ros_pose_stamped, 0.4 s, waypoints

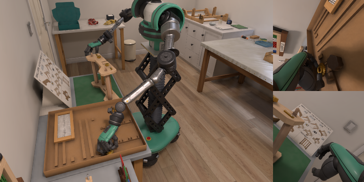R 459 -202 163, 36 10 -93, 90 23 38, 34, tips 15 22 124, 24 71 125, 7 71 126, -10 41 66, -22 39 60. L 494 637 13, -11 41 -90, -97 -26 0, 10, tips 18 -29 106, 18 -64 108, 6 -45 62, -10 -43 56, -22 -41 51. Base. Camera 565 1252 750, -27 -80 -54, -95 32 0
right_pose: {position: {x: 0.4594, y: -0.2015, z: 0.1633}, orientation: {x: 0.603, y: 0.775, z: 0.154, w: 0.114}}
right_gripper: {position: 0.0340}
right_thumb: {thumb_x: 0.0152, thumb_y: 0.0220, thumb_z: 0.1244}
right_index: {index_x: 0.0237, index_y: 0.0712, index_z: 0.1251}
right_middle: {middle_x: 0.0066, middle_y: 0.0709, middle_z: 0.1255}
right_ring: {ring_x: -0.0099, ring_y: 0.0405, ring_z: 0.0656}
right_little: {little_x: -0.0217, little_y: 0.0387, little_z: 0.0597}
left_pose: {position: {x: 0.4937, y: 0.6372, z: 0.0127}, orientation: {x: -0.775, y: 0.593, z: 0.173, w: 0.133}}
left_gripper: {position: 0.0102}
left_thumb: {thumb_x: 0.0175, thumb_y: -0.0292, thumb_z: 0.1064}
left_index: {index_x: 0.0176, index_y: -0.0638, index_z: 0.1076}
left_middle: {middle_x: 0.0064, middle_y: -0.0450, middle_z: 0.0625}
left_ring: {ring_x: -0.0103, ring_y: -0.0428, ring_z: 0.0561}
left_little: {little_x: -0.0219, little_y: -0.0415, little_z: 0.0511}
base: {forward: 0.0000, left: 0.0000, turn_left: 0.000}

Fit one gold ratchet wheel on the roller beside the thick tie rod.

right_pose: {position: {x: 0.4594, y: -0.2016, z: 0.1633}, orientation: {x: 0.603, y: 0.775, z: 0.154, w: 0.114}}
right_gripper: {position: 0.0342}
right_thumb: {thumb_x: 0.0152, thumb_y: 0.0223, thumb_z: 0.1244}
right_index: {index_x: 0.0237, index_y: 0.0715, index_z: 0.1251}
right_middle: {middle_x: 0.0064, middle_y: 0.0710, middle_z: 0.1250}
right_ring: {ring_x: -0.0099, ring_y: 0.0406, ring_z: 0.0656}
right_little: {little_x: -0.0215, little_y: 0.0388, little_z: 0.0597}
left_pose: {position: {x: 0.4934, y: 0.6374, z: 0.0214}, orientation: {x: -0.775, y: 0.593, z: 0.173, w: 0.133}}
left_gripper: {position: 0.0000}
left_thumb: {thumb_x: 0.0175, thumb_y: -0.0312, thumb_z: 0.1054}
left_index: {index_x: 0.0187, index_y: -0.0593, index_z: 0.1060}
left_middle: {middle_x: 0.0064, middle_y: -0.0441, middle_z: 0.0655}
left_ring: {ring_x: -0.0104, ring_y: -0.0418, ring_z: 0.0583}
left_little: {little_x: -0.0210, little_y: -0.0410, little_z: 0.0526}
